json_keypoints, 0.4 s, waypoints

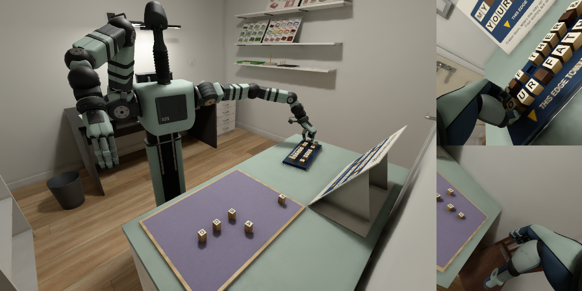R 483 -291 303, 0 0 -100, 100 0 0, 81, tips 13 -10 103, 18 89 104, 3 90 105, -11 90 102. L 377 714 42, -1 0 -100, -95 -33 1, 7, tips 11 -26 104, 14 -53 105, 6 -38 53, -8 -36 47. Base. Camera 1025 -293 561, -76 46 -45, 52 85 -1
{"right": {"points": [482.8, -291.2, 422.5, 432.3, -291.1, 302.7, 532.9, -291.2, 302.4], "thumb": [12.5, -10.4, 103.3], "index": [17.7, 89.0, 104.3], "middle": [3.3, 89.6, 105.3], "ring": [-10.5, 89.9, 102.2]}, "left": {"points": [378.0, 714.0, 162.5, 364.6, 709.7, 42.6, 389.8, 718.4, 42.4], "thumb": [11.3, -26.0, 103.8], "index": [13.5, -52.9, 104.9], "middle": [5.6, -37.6, 52.7], "ring": [-8.2, -36.2, 47.1]}, "base": [0.0, 0.0, 0.000]}

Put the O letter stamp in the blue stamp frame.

{"right": {"points": [483.1, -291.0, 422.5, 432.4, -291.0, 302.7, 533.0, -291.0, 302.3]}, "left": {"points": [377.8, 714.8, 154.5, 367.4, 711.6, 34.6, 386.3, 718.1, 34.4], "thumb": [13.2, -41.7, 98.3], "index": [15.8, -36.9, 98.9], "middle": [5.6, -37.6, 52.6], "ring": [-8.2, -36.3, 47.1]}, "base": [-0.1, 0.0, 0.000]}
